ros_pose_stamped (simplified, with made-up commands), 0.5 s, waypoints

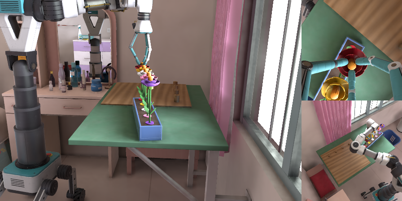R 6 -682 1033, 3 4 -100, 33 -94 -3, 19, tips 0 -16 199, 14 8 199, -14 8 199. Base. Camera -1352 -1036 1253, 94 21 -28, 23 -97 2
pose: {position: {x: 0.0059, y: -0.6817, z: 1.0326}, orientation: {x: -0.986, y: -0.167, z: -0.015, w: 0.016}}
gripper: {position: 0.0189}
thumb: {thumb_x: 0.0000, thumb_y: -0.0156, thumb_z: 0.1989}
index: {index_x: 0.0137, index_y: 0.0080, index_z: 0.1993}
middle: {middle_x: -0.0138, middle_y: 0.0081, middle_z: 0.1994}
base: {forward: 0.0000, left: 0.0000, turn_left: 0.000}

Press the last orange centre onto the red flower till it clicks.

pose: {position: {x: 0.0055, y: -0.6797, z: 1.0326}, orientation: {x: -0.986, y: -0.167, z: -0.016, w: 0.016}}
thumb: {thumb_x: 0.0000, thumb_y: -0.0159, thumb_z: 0.1998}
index: {index_x: 0.0135, index_y: 0.0081, index_z: 0.1992}
middle: {middle_x: -0.0140, middle_y: 0.0081, middle_z: 0.1994}
base: {forward: -0.0005, left: 0.0003, turn_left: 0.000}
